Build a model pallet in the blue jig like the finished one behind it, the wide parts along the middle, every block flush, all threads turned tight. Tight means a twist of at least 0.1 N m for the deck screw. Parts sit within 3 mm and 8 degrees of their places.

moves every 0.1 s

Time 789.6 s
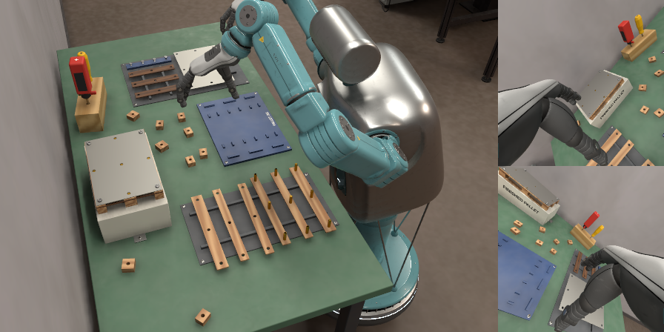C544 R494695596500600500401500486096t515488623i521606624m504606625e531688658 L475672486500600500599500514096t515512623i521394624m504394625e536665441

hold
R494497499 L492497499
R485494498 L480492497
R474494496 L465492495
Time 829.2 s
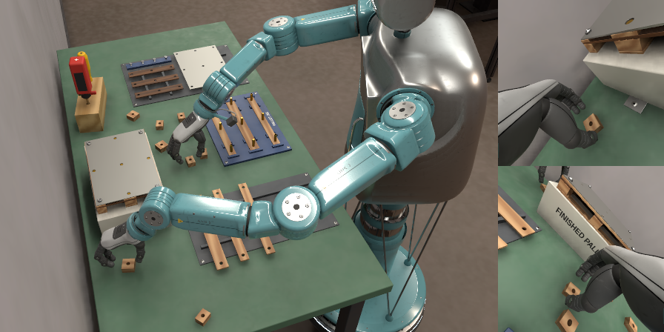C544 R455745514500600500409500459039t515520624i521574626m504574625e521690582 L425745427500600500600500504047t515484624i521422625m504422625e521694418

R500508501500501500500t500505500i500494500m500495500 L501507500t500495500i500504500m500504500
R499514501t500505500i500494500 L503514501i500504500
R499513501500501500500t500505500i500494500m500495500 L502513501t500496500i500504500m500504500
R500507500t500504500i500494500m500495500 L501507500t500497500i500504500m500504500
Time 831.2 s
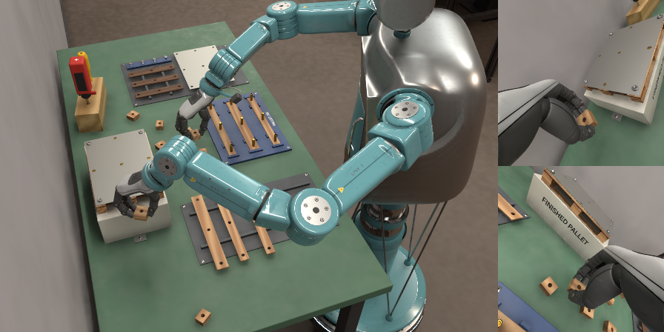C544 R459738532500600500407500463017t515529624i521561626m504562625e523687600 L439714440500600500598500479025t515474624i521434625m504434625e526685408

R507492537500501500500 L543483544501516499500
R508493537500501499500 L545492546500516499500
R507494537500501499500 L545498548500517499500
R507494538500502500500 L544500550501517499500
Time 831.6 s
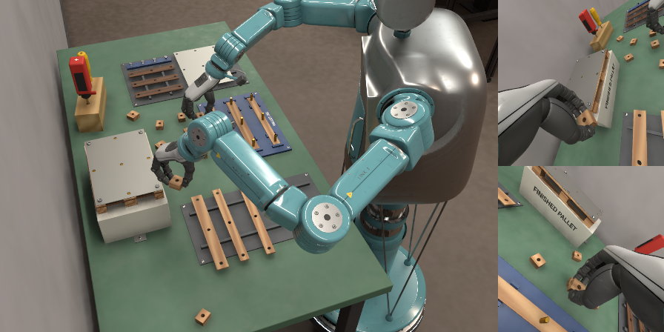C544 R462735548500600500407500464017t515529624i521561626m504562625e529685614 L458710460500600499590500457025t515474624i521434625m504434625e531685403

R507496537 L543501551501518499500e500501500
R507497536 L541501552501518499500
R507498534500501499500t503514497e516494523 L539501553501518499500
R506500531 L537501555501518499500
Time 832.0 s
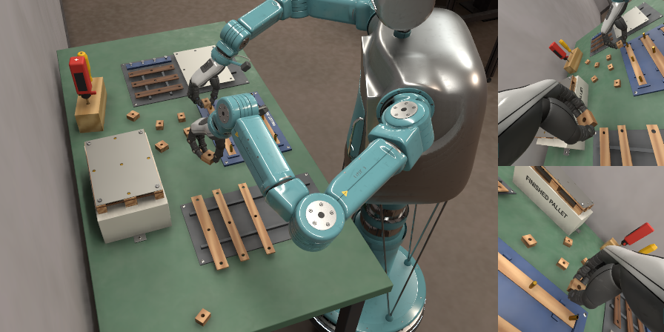C544 R465734563500600500406500466017t515529624i521561626m504562625e536684625 L475710482500600500576500435025t515474624i521434625m504434625e529686405

R505502527 L535500556500517500500
R504505523500501500500 L533500557500517500500
R503508518 L531501558501516499500
R503510513 L529504558501515499500
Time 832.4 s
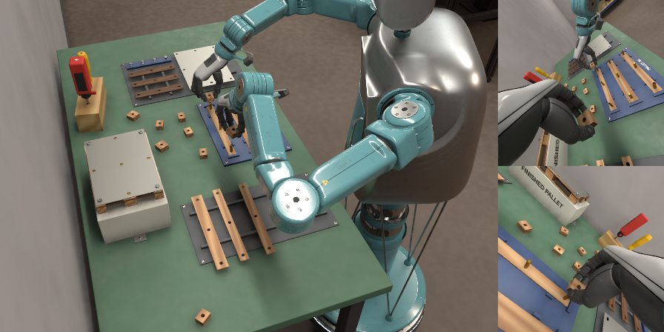C544 R467736572500600500406500467017t516529625i521561626m504562625e542684631 L489711506500600500558500419025t515474624i521434625m504434625e519689418

R501510507 L527512557500515500500
R500509503 L525521553500514500500
R500506500 L520534544501512500500
L515543534501510500500e499522521
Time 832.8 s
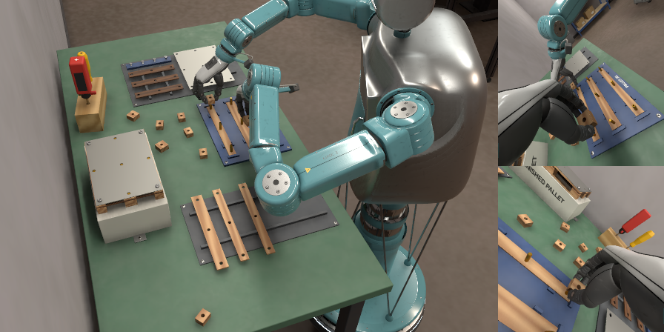C544 R467739573500600500406500467017t516529625i521561626m504562625e543686632 L499722527500600500542500409025t515474624i521434625m504434625e513695434

Rt501514496i500489496 L510545520501508500500
R500500500 L505540510500506500500
L502532504500504500500
L501523502500503500500
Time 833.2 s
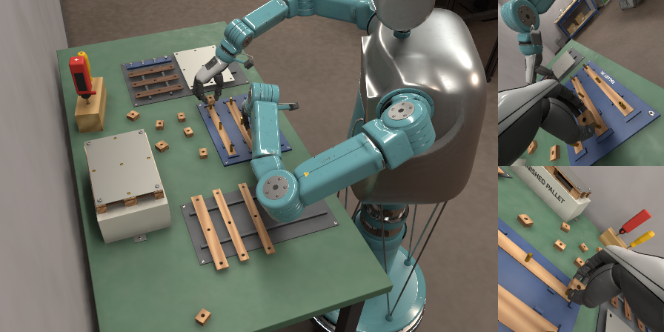C544 R467739573500600500406500467017t515529625i521560626m504562625e543686632 L501737531500600500534500406025t515474624i521434625m504434625e515703437

L500512500
hold
hold
hold
R499500500500502500500 L500501500
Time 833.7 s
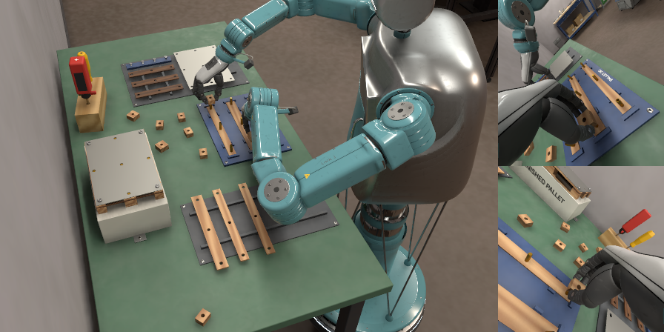C544 R467740573500600500406500467017t515529625i521560626m504562625e543686632 L501739531500600500533500406025t515474624i521434625m504434625e516704437

R499501500500504500500 L499502501
R499502500
R500502500501501500500 L500502500
R500503500 L500504500
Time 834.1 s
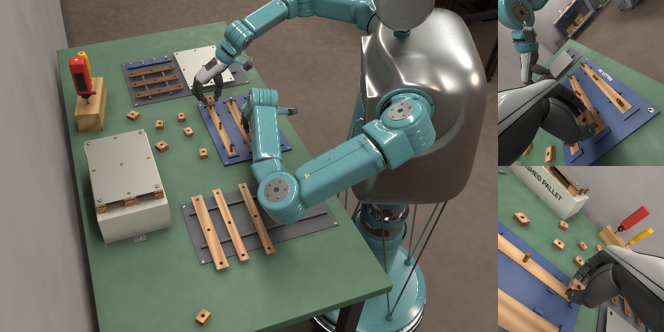C544 R467740573500600500405500470017t515529625i521560626m504562625e542686631 L501740531500600500533500406025t515474624i521434625m504434625e516705437

R500504500 L500505500
hold
L500501500
hold
L500500500501500500500
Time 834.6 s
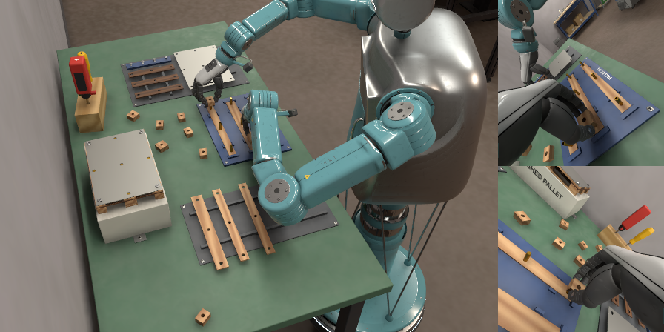C544 R467741573500600500405500470017t515529625i521560626m504562625e542687631 L501741531500600500533500406025t515474624i521435625m504434625e516705437

hold
hold
R500506500 L500505500
R500512500 L500511500
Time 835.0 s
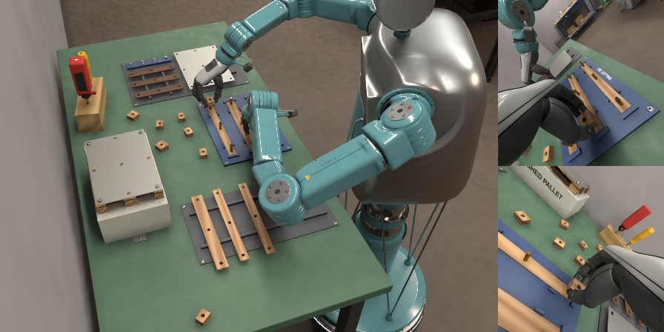C544 R467742573500600500405500470017t515529625i521560626m504562625e542687631 L501742531500600501533501406025t515474624i521435625m504434625e517706437

R500513500 L500513500
R500510500 L500511500
R500506500
L500502500t502488497i499508498
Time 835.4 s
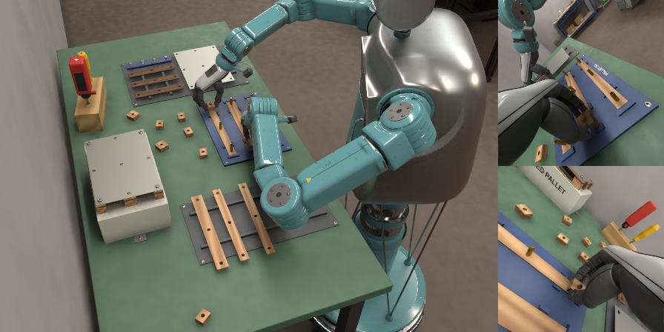C544 R467746574500600500405500470017t515529625i521560626m504562625e542689631 L501746531500600501533501406025t515474624i521435625m504434625e518708437

hold
hold
R500501500t501507498i499495498m500498499 L500501500t501494499i500504499m500502499
R500502500t500499500i500499500m500499500 L500502500t499500500i501500500m500499500
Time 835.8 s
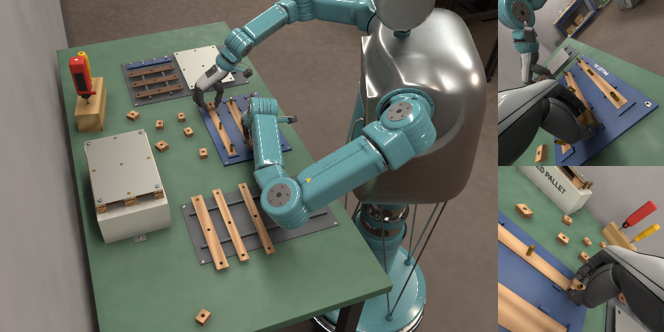C544 R467747574500600500405500470017t515529625i521561626m504562625e542689631 L501746531500600501533501406025t516474624i521434625m504434625e518708437

R500502500i500501500m500501500 Lt499501500i500499500
Rt500499500i500502500m500502500 Lt499501500i500498500m500498500
R500500500t500499500i500502500m500503500 Lt500502500i500498500m500498500
R500498500t500498500i500503500m500503500 L499497500t500503500i500497500m500497500
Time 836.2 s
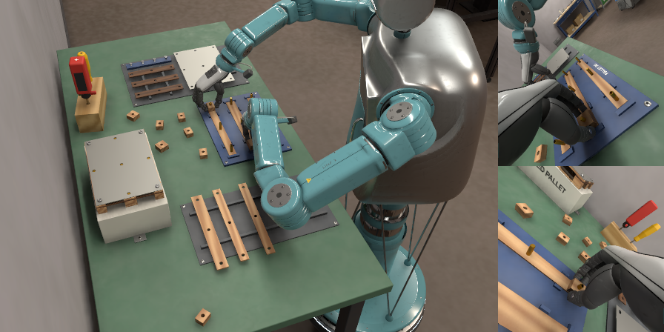C544 R467747574500600500405500470022t515526625i521563626m504564625e542689631 L501747531500600501533501406029t516476624i521432625m504432625e518708437

R500491500t500493500i500510500m500508500e499493501 L498485496500499500500t500508500i500492500m500492500
R499485500t500488499i500515499m500513500e499490502 L496474489500498500500t500506500i500492500m500492500
R496481497500497500500t500491499e496489499 L490475471500496500500
R491481493500494500500t500495500 L485483454500495500500
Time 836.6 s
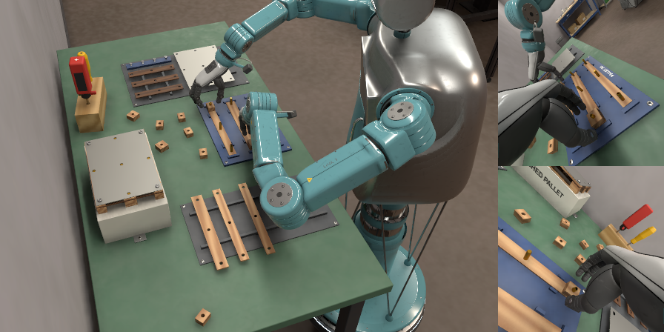C544 R466742573500600501405500469044t515517624i521576625m504576625e542686631 L499739525500600501536501407044t516482624i521424625m504424625e518704432

R483483487500492500500i500502500 L481490443500493500500
R477489483500490500500 L480495439500492500500
R475494482499488500500 L480498439499491500500
R476498483500489500500 L480500440499491500500
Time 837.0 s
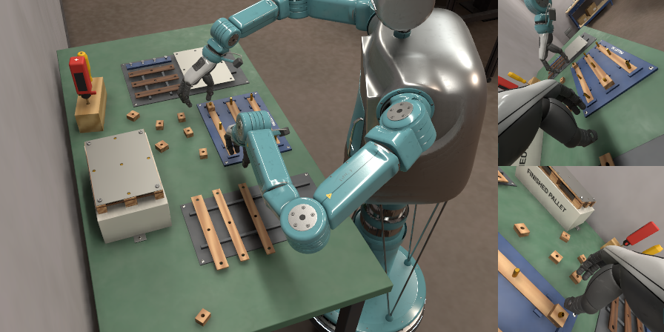C544 R457737567500600500411500455047t515515625i521578625m504578625e535684624 L490736500500600501547501411044t515482624i521423625m504423625e527698412

R478500485500491500500 L481501443500492499500
R480501487500492500500 L483501448500493500500e526485471
R483502489500494501500 L486503457500495500500e520486479
R487502491500496501500 L489504467
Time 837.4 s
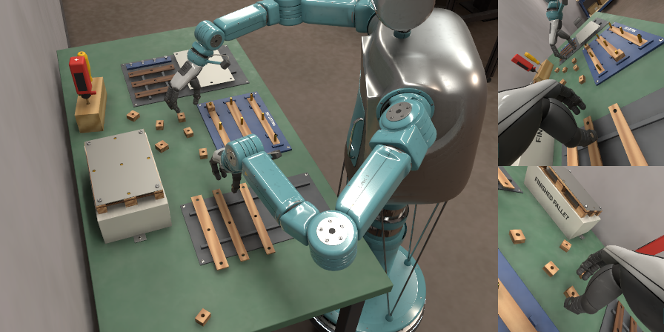C544 R449737561500600500416500445047t515515625i521578625m504578625e529685614 L483736478500600501555501417045t515482624i521423625m504423625e538692400

R492501495 L494502482500499500500
L498500494
hold
L500500500
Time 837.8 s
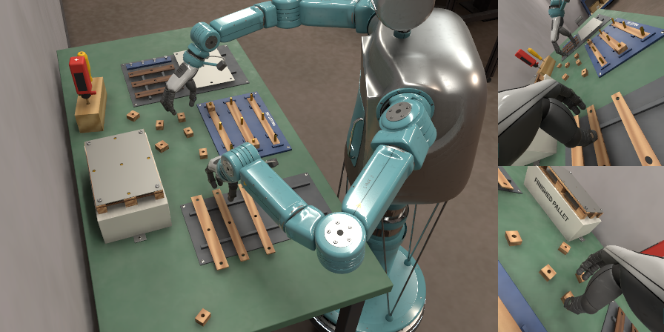C544 R447737560500600500417500444047t515515625i521578625m504578625e527685611 L482737474500600501556501417045t515482624i521423625m504423625e540691398

B500500502
B503502511
B509504528
B515506543
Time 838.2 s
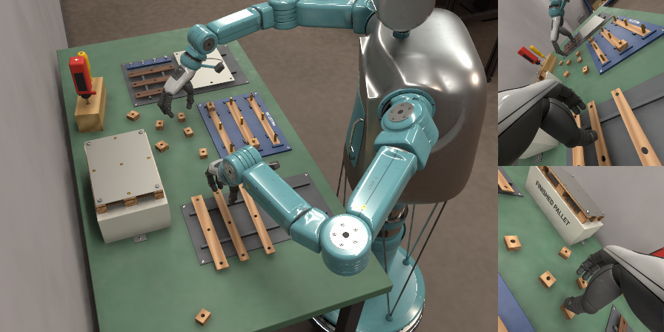C544 R444737553500600500419500441047t515515625i521578625m504578625e522685608 L482737469500600501559501419045t515482624i521423625m504423625e543691395

B516507547
B514507539
B508504523
R501500501
